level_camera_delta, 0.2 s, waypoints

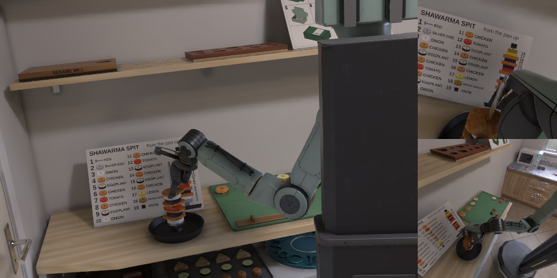R -182 583 1422, -36 93 3, 2 -3 100, 38, tips 20 17 140, 20 95 141, 8 54 77, -13 51 68. Base. Camera 1617, -3 28 96, 100 9 0

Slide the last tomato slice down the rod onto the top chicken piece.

R501500500500500500504t499497504i500503503m500499508r500498507 B500500500
